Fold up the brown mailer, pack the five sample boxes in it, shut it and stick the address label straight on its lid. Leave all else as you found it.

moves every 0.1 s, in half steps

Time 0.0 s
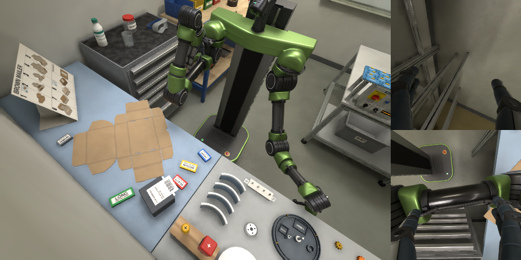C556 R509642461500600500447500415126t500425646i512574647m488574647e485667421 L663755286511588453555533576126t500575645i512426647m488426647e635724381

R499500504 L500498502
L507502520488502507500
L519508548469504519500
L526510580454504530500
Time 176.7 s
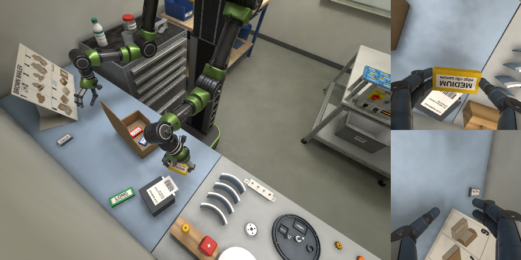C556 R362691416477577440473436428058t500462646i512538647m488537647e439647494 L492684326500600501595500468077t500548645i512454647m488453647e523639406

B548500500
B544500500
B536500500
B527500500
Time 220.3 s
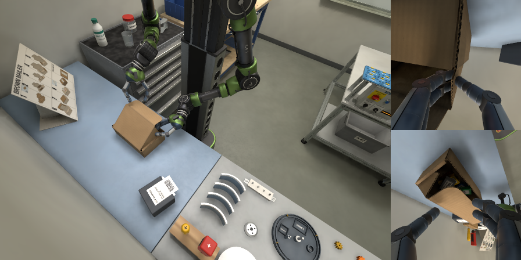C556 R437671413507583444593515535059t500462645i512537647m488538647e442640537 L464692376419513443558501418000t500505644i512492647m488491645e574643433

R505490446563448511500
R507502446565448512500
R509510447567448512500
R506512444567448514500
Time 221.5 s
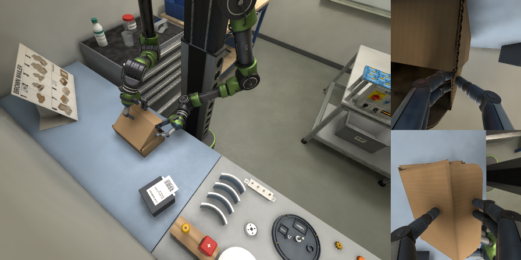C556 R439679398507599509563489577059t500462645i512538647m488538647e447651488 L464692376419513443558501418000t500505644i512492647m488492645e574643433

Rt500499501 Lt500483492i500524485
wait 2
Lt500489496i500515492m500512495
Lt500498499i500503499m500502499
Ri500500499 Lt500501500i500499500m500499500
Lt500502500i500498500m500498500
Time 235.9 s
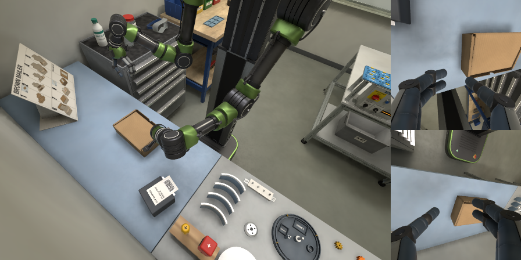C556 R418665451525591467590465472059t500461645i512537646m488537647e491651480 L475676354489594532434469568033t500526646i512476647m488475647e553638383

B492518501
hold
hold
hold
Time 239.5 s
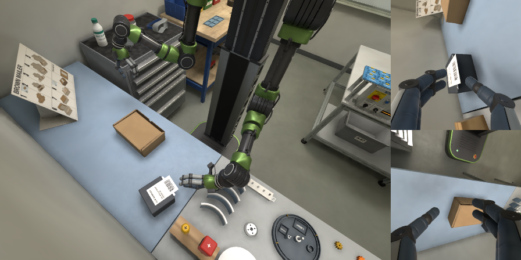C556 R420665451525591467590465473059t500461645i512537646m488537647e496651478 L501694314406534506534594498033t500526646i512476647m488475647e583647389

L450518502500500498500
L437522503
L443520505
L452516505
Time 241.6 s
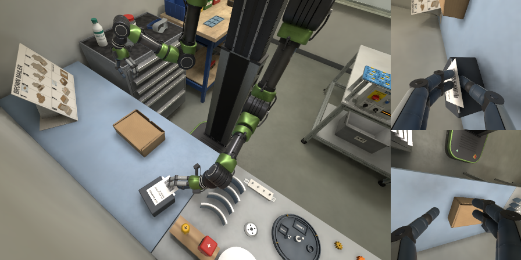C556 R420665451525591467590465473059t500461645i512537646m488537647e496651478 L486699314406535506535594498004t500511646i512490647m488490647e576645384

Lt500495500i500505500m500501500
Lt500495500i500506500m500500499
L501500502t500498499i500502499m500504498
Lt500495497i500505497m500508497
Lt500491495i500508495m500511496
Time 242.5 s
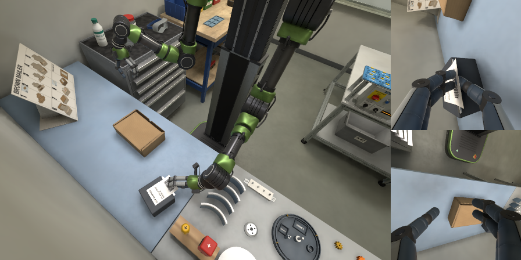C556 R420665451525591467590465473059t500461645i512537646m488537647e496651478 L486698314411544509544589506000t500507645i512492646m488493646e574643382

L493466494537500451500
L490458491531500456500
L488448491525500465500m500505498
L486440488516500477500t500489495i500506497m500502499
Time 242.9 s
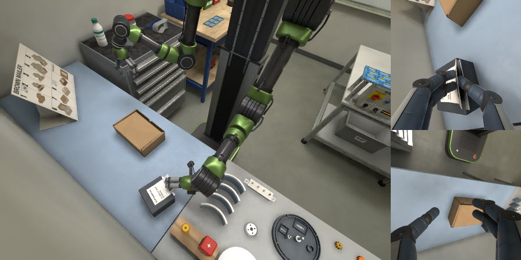C556 R420665451525591467590465473059t500461645i512537646m488537647e496651478 L485693313422561517563575519000t500509645i512493646m488496645e565636372

L488442491509500488500t500488495
L493444494t500489495m500503499
L497442495m500506498
L500444498t500491496
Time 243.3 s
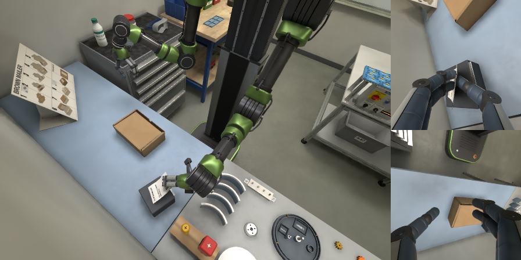C556 R420665451525591467590465473059t500461645i512537646m488537647e496651478 L483682312426564520567571522000t500507644i512494646m488493646e562633368

L500446500
L501462502
L501478502
hold
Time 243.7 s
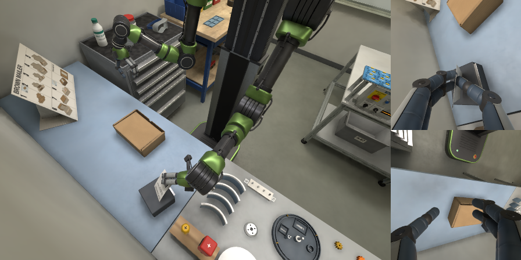C556 R420665451525591467590465473059t500461645i512537646m488537647e496651478 L483677312426564520567571522000t500507645i512494646m488494646e562633368

hold
hold
R491512453507508504500t500504500i500496500m500496500 L500482508
R481524403517516508500t500510500i500495500m500490500 L495468521
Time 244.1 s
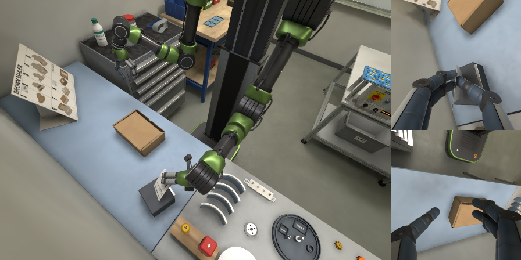C556 R419666447524592468589466470056t500463645i512536646m488536647e496651478 L483675313426564520567571522000t500507645i512494646m488494646e562633368

R472536363524522512500t500507500m500495500 L474470557501494504500
R468538352526524513500t500505500i500495500m500495500 L450484593502488507500
R467538350525524514500t500504500i500495500m500496500 L433496623504486509500
R468538352523524514500t500503500i500495500 L427500637503484511500
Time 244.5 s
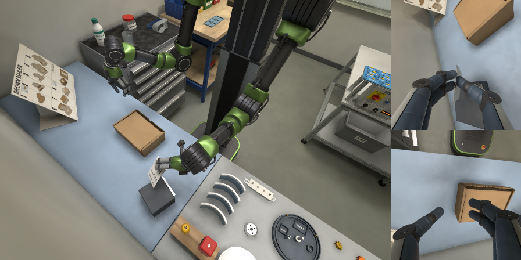C556 R413673423514597480586478454042t500470645i512530647m488529647e489650471 L474672328423561516563573527000t500507645i512494646m488494646e563638377

R468538352523524514500t500503500i500498500 L424500640503484511500
R469538350523526514500t500508498i500494499m500494499 L427502639503484513500
R469536348525526514500t500501500i500499500m500499500 L425502636503484513500
R471534357524524512500t500499500 L427502637503484513500
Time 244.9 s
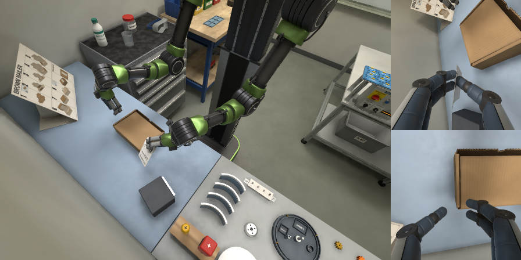C556 R407680398505600493579492439034t500475645i512526646m488525646e479644454 L461673351418556508555576534000t500507645i512494646m488494646e565643391

R482524399516516510500m500502500 L425502636503484511500
L427502637503484511500
R499502485m500501500 L427502639503484511500
L428500641503486513500
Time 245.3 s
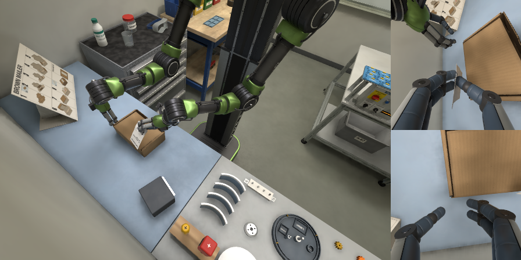C556 R405683388501600499576498435038t500472645i512527646m488527646e474638443 L448673373414551501547578540000t500507645i512494646m488494646e566646401

R501498502500500500500 L426500641503486513500
L429502629503486511500
L451502591502490509500
R502498500 L476500548
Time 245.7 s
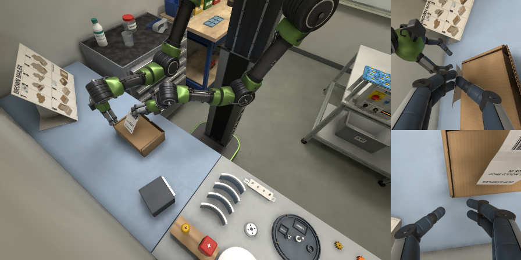C556 R405683388501600499576498435038t500472645i512527646m488527646e473638443 L438674393411546495539580545000t500507645i512494646m488494646e564646407

hold
hold
hold
R504498501
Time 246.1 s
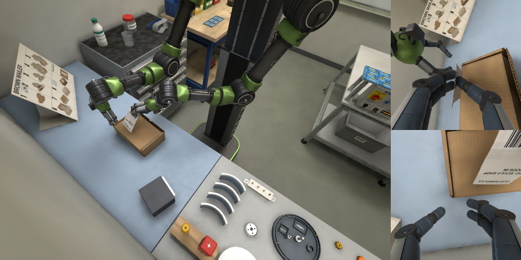C556 R405683388501600499576498435038t500472645i512527646m488527646e473638443 L437674394411545495539581545000t500507644i512494646m488494646e564646408

L502498500
L500500500500498500500
L500516498499494498500
L501534496497492497500
L501542496495492497500
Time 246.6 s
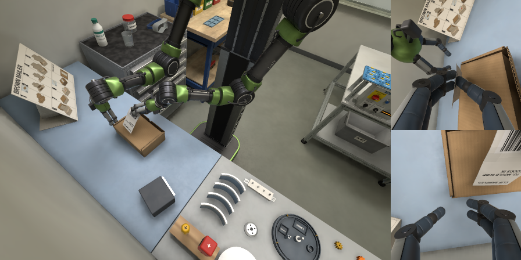C556 R405683388501600499576498435038t500472645i512527646m488527646e473638443 L437676393412546493538581545000t500507644i512494646m488494646e564646408

L502542499497496497500
L505536503503498495500
L509536506508500492500
L510532509513500489500
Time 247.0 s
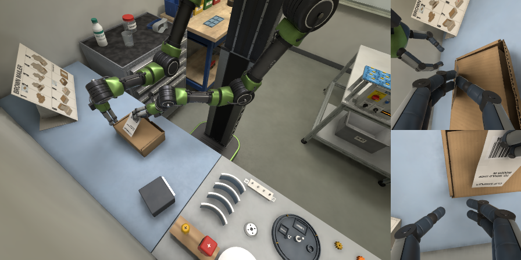C556 R405683388501600499576498435038t500472645i512527646m488527646e473638443 L437683394413549491540579546000t500507644i512494646m488494646e563646408

L510530509513500489500
L509520506511500490500
hold
L505502503502500499500
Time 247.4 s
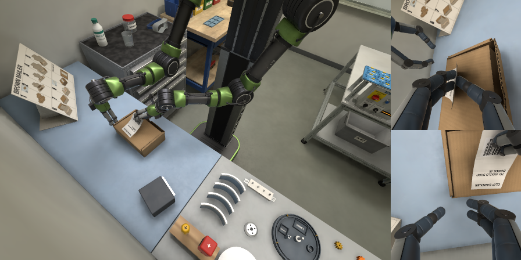C556 R405683388501600499576498435038t500472645i512527646m488527646e473638443 L438687395416554494544574551000t500507644i512494646m488494646e562646408

hold
Li500505498m500508497
L502498500
L500498502500496500500
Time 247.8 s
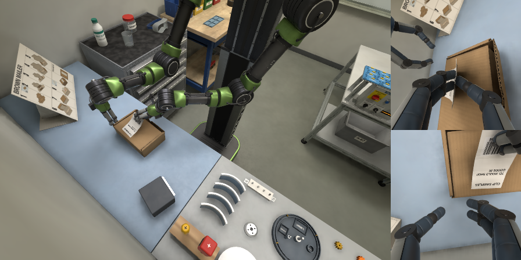C556 R405683388501600499576498435038t500472645i512527646m488527646e473638443 L438688395416554495544574551000t500507644i512493646m488494646e562646408

L497498503500490500500
L497498505500488500500
hold
hold
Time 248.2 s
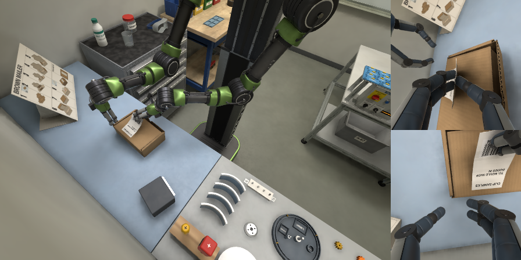C556 R405683388501600499576498435038t500472645i512527646m488527646e473638443 L438687395417554490541574554000t500507645i512493646m488494646e562646408

hold
hold
hold
hold
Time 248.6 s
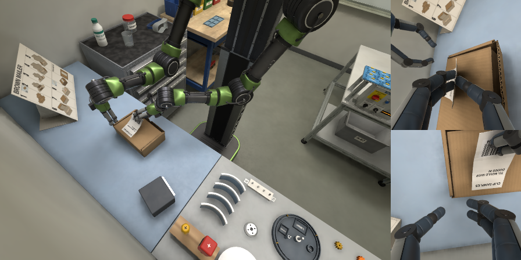C556 R405683388501600499576498435038t500472645i512527646m488527646e473638443 L438687395417554490541573554000t500507645i512493646m488494646e562646409

L504500501
hold
hold
hold
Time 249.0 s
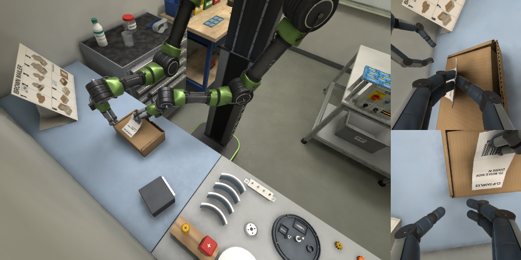C556 R405683388501600499576498435038t500472645i512527646m488527646e473638443 L438688395417554490541574554000t500507644i512493646m488494646e562646409

R533508490512494484500t500502500i500498500m500498500
R563518478524488471500t500504499i500497499m500497499
R586524468535484459500t500502500i500498500m500498500
R593528467538484456500t500504499i500496499m500496499
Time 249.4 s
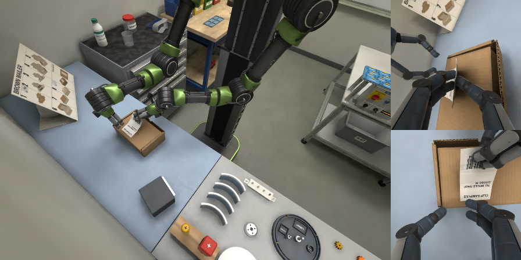C556 R413686386514598510579495438033t500475645i512525646m488525646e472635438 L438688395417554490541574554000t500507645i512493646m488494646e562646409

R585530471535486459500t500499501i500501501m500501501
R571534478527490467500t500504500i500497500m500497500
R546536489515494479500t500498501i500501501m500501501
R526538496
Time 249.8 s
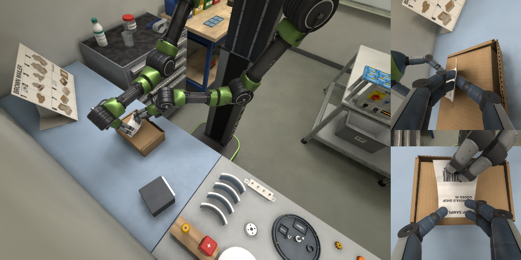C556 R426692382533590529581488443031t500476645i512524647m488524647e470627428 L438688395417554490541573554000t500507645i512493646m488494646e562646409

R514534503503498497500
R507528504t500499500
R502518499
R498516493498500500500t500498501
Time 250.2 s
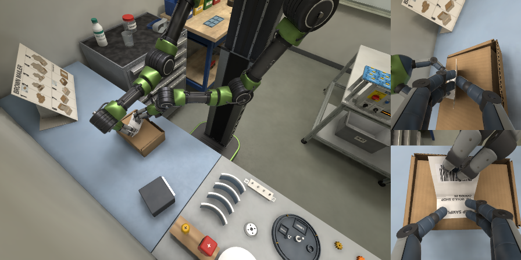C556 R427695382533589530581489443031t500476645i512525647m488525647e469625426 L438688395417554490541574554000t500507645i512493646m488494646e562645408

L502496500
Rt500497501
Rt500496502
hold
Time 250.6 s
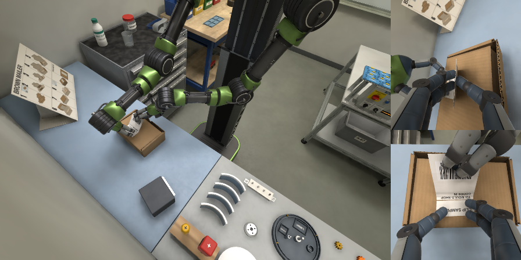C556 R426695381534589530581489443031t500477644i512525647m488524646e468623424 L438688395417554490541574554000t500507645i512493646m488494647e562645408

R502514500t500495502
Rt500494502
Rt500505501i500491500m500492500
Rt500503500i500496499m500497499
Rt500513496i500488496m500488497
Rt500523490i500483493m500479493
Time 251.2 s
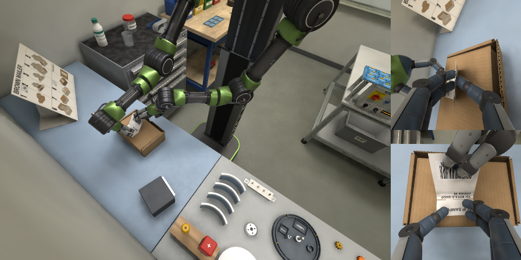C556 R426695381533589530581489443026t500478645i512520646m488524647e468623424 L438688395417554490541574554000t500507645i512493646m488494647e562645408

R501514502495492497500t500524489i500482493m500478493
R497512503489480495500t500516492
R498510508487474495500t500508497i500492498m500487497
R503508513489480495500t500504500m500491499
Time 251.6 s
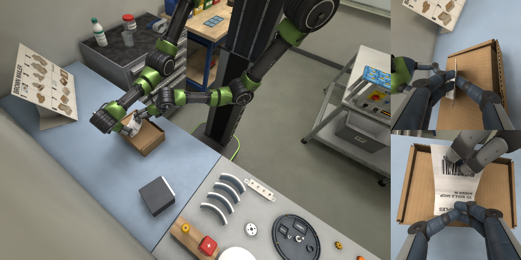C556 R426696380534590528585484449000t500500636i512505641m488508641e469626427 L438688395417554490541574554000t500506645i512493646m488494647e562646408

R508510518t500503501i500494499m500493500
R511510521t500502501i500495499
R513510522t500486508i500509505m500509506
Rm500511507
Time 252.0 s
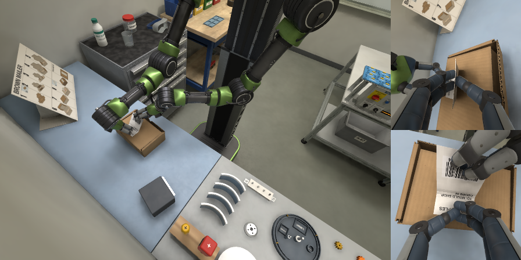C556 R427696382533591526587481456000t500498639i512506643m488505641e472630430 L438687395417554490541574554000t500506644i512493646m488494647e562646408

Rm500513508
Rt500490504i500504501m500515508
Rt500489504m500517508
Rt500488504m500519508
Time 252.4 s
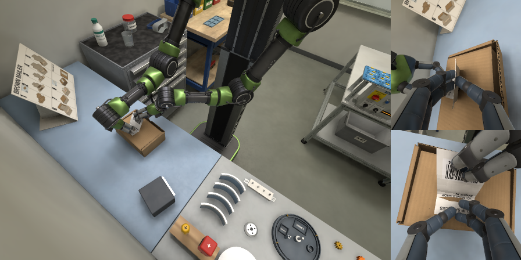C556 R427696382533591526587481455001t500492643i512513647m488505642e472631431 L438687395416554490541574554000t500506644i512493646m488494647e562646409

Rt500488504m500521509
Rt500487505m500522509 Lt500496498i500503499m500504498
Rt500487505m500524509 Lt500501500i500499500m500499500
Rt500487504m500523507 Lt500502500i500498500m500498500
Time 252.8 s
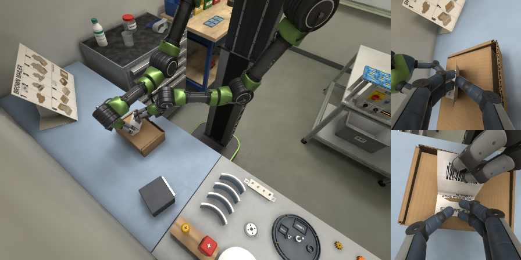C556 R427695383533591526587481455007t500488645i512514646m488511646e472631431 L438687396417554490541574554000t500507645i512493646m488494647e562646409

Lt500503500i500497500m500497500
Rm500521505 Lt500504500i500496500m500496500
Rt500487504 Lt500507500i500494500m500493500
Lt500508501
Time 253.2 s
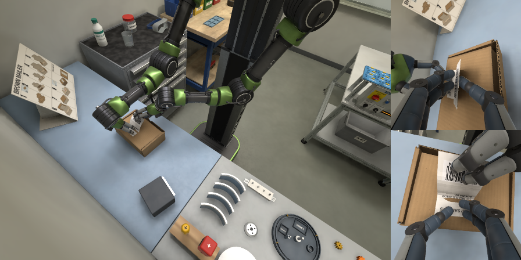C556 R427695383533591526587481455013t500487645i512514646m488521649e472630431 L438687395417554490541574554005t500511645i512489646m488490647e562646408

Rm500510503 Lt500508501m500495500
Rt500487504m500505501 Lt500506501
Rt500486504m500501500 Lt500504501
Rm500498500 L505500503512502495500
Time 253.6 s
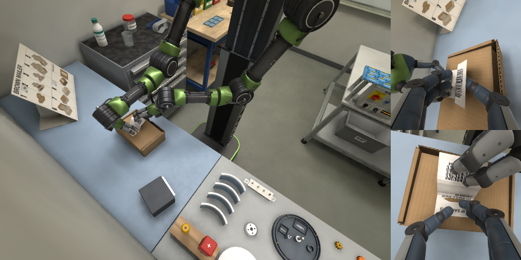C556 R427695383533591527587481455016t500486645i512514646m488526650e472630431 L438687395417554490541574554016t500519646i512485646m488485647e562646408

Rm500496499 L513500507530506489500
Rt500486504m500494499 L518498509546510482500
R504520507m500492498 L522498510555514478500t500499500
Rm500490498 L530494512546514482500t500497499
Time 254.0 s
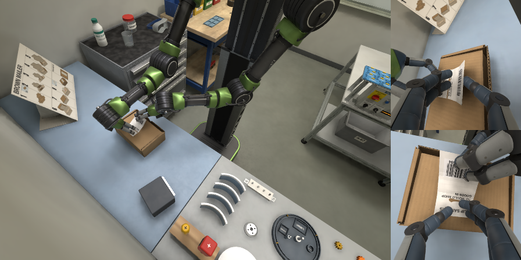C556 R427695383533591527588481455016t500485645i512514646m488524650e472630431 L441688397421562506549557566018t500520646i512485646m488485647e559644405

Rt500486504m500489497 L540496514529510491500t500496499
Rm500490497 L553496509
Rm500490497 L567494496500502502500
Rt500486505m500493498 L578488474495500503500
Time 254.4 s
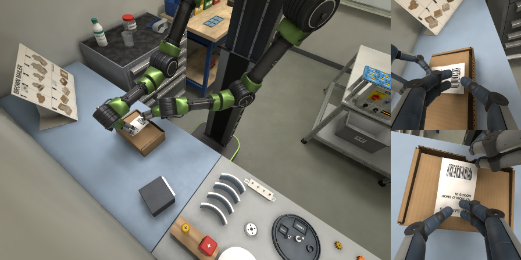C556 R427695383533591527588482455010t500486645i512514646m488513647e472630431 L449687398424563517554547570014t500516645i512485646m488485647e563646405

R504520507t500485505 L586480453491498504500
Rm500501500 L591476440491498502500
Rm500503501 L594476437491496502500
Rm500504501 L594476435492496500500
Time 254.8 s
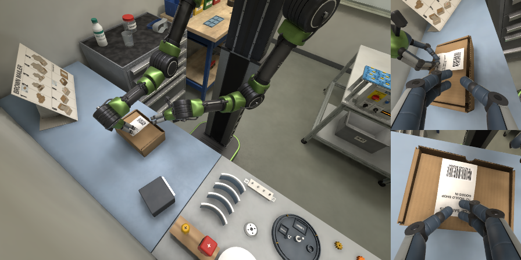C556 R427695383533591527588482455009t500486645i512514646m488511646e472630431 L464683390423562513553551568014t500516645i512485646m488485647e576649406

L595476433490496500500
Rt500484505 L593474432490496500500
L592474434490498500500
L574480448492498500500
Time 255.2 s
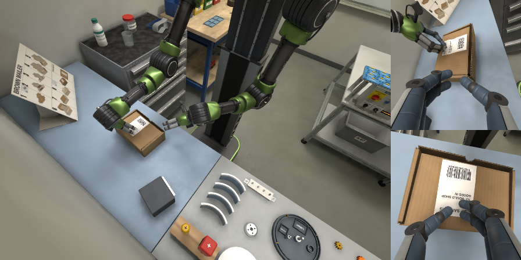C556 R427695382533591527588482455011t500485645i512514646m488514647e472630431 L480679378422563508551555566014t500516645i512485646m488485647e585651409

L545488468
hold
hold
hold
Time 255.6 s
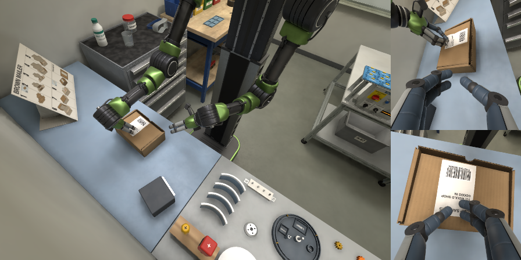C556 R428695382532591527588482455011t500485646i512514646m488514647e472630430 L486677374422563506551556565014t500516645i512485646m488485647e587651410

hold
hold
L498500501
L494502501
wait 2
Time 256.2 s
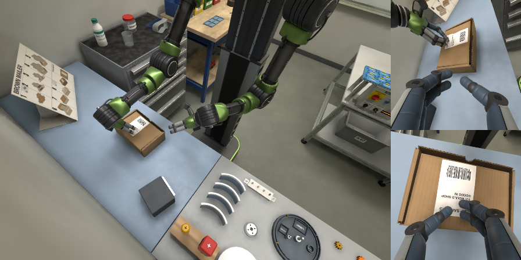C556 R428695382532591527588482455011t500485646i512514646m488514647e472630430 L486677374422563506551556565014t500516645i512485646m488485647e587651409

hold
L498500501
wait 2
R510522519490494506500
R517520531482488514500
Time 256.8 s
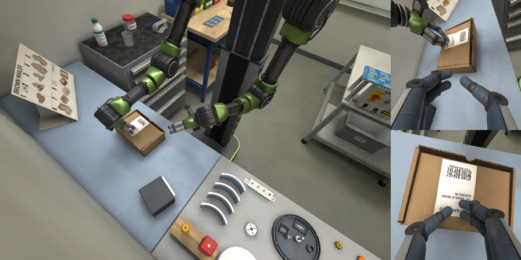C556 R428695383530592525589483457011t500485646i512514646m488514647e473631431 L485678374422563506551556565014t500516645i512485646m488485647e587651409

R525518541474484520500t500484504
R529518548474488522500
R526518544476508523500
R522518536480532524500
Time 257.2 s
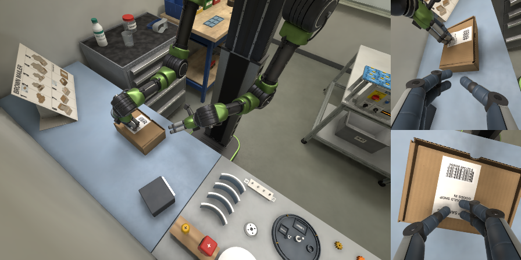C556 R431695387514598512592491462016t500481647i512514646m488514647e484643446 L486677374422563506551556565014t500516645i512485646m488485647e587651409

R520518528480548522500
R519518525483552520500t500491503
R522518528486544515500t500493503
R525518533492532508500t500496502
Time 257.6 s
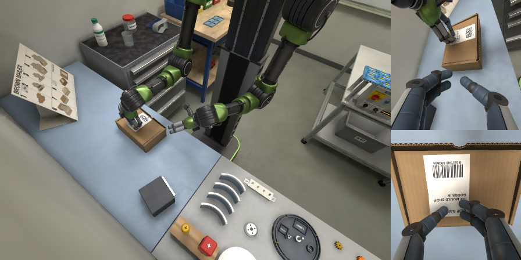C556 R433695390502600499580498439019t500477648i512514646m488514647e489646453 L485678374422563506551556565014t500516645i512485646m488485647e587651409

R530518538496518501500t500497501
R533520541t500499501
R535520542t500500501
R533520541t500501500
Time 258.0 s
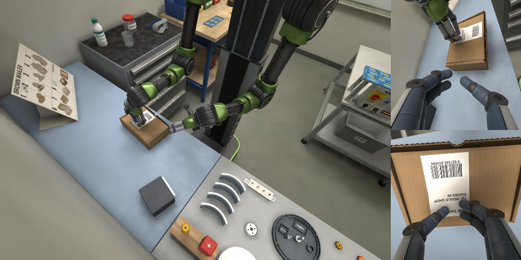C556 R438695395500600497576498436017t500480647i512514646m488514647e493648459 L485678374422563506551556565014t500516645i512485646m488485647e587651409

R525518533t500502500
R518518521t500501500
Rt500501501
Rt500500501
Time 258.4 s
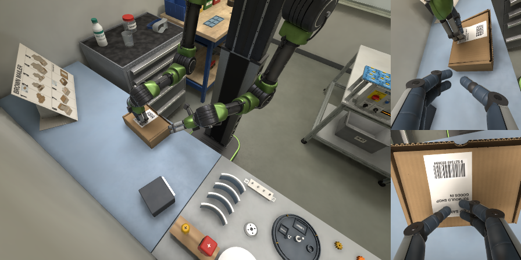C556 R439696398501600498576498435014t500483646i512514646m488514647e495649462 L485678374422563506551556565014t500516645i512485646m488485647e587651409

Rt500501501
hold
Rt500492500i500509500m500509500
Rt500489500i500510500m500510500
Rt500487500
